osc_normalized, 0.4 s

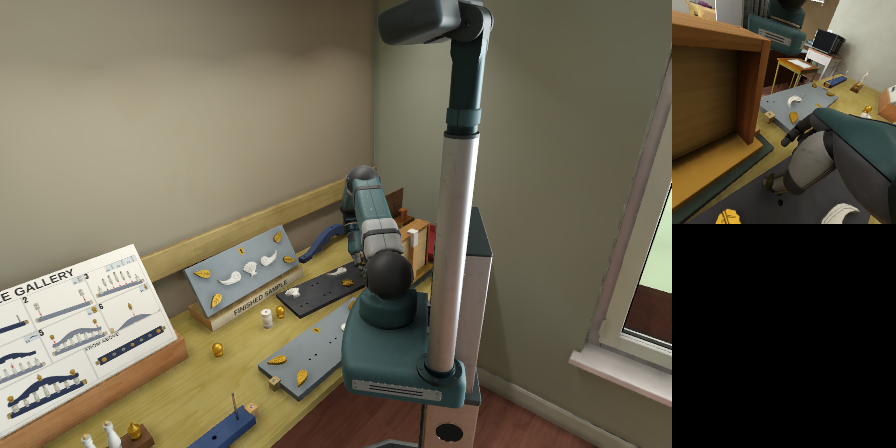R 179 -450 79, -40 7 -91, 16 99 1, 32, tips 15 15 124, 15 79 125, 7 43 74. Base. Camera -2 790 833, 20 -88 -42, -98 -21 -4

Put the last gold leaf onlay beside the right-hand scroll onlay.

[-0.173, -0.372, -0.096, -0.007, 0.001, -0.137, 0.34, 0.000, 0.000, 0.000, 0.000, 0.000, 0.000, 0.000, 0.000, 0.000, 0.000, 0.000, 0.000]
